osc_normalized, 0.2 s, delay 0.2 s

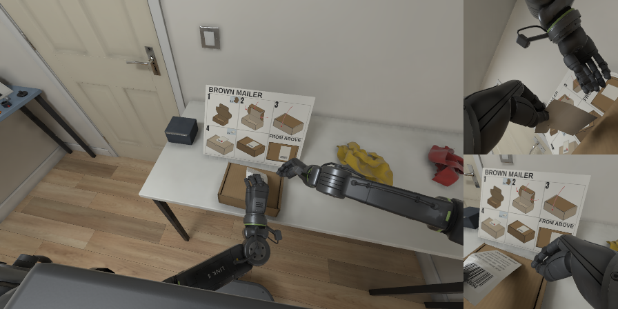R 494 -109 127, 1 58 -82, 99 -12 -7, 0, tips 11 41 101, 21 40 104, 3 42 105, -10 55 102, -23 43 92. L 437 -25 164, 89 22 -39, -43 17 -89, 0, tips 12 -34 104, 17 -41 105, 3 -44 105, -10 -39 102, -23 -40 92. Base. Head 8 52. Camera 127 9 683, 61 9 -79, 14 -99 0

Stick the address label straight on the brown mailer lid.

[0.000, 0.000, 0.000, 0.000, 0.000, 0.000, 1.00, 0.000, 0.000, 0.000, 0.000, 0.000, 0.000, 0.000, 0.000, 0.000, 0.000, 0.000, 0.000, 0.000, 0.000, 0.000, -0.001, -0.003, -0.002, -0.001, -0.003, -0.004, 1.00, 0.000, 0.000, 0.000, 0.000, 0.000, 0.000, 0.000, 0.000, 0.000, 0.000, 0.000, 0.000, 0.000, 0.000, 0.000, 0.000, 0.000, 0.000, 0.000, 0.000]
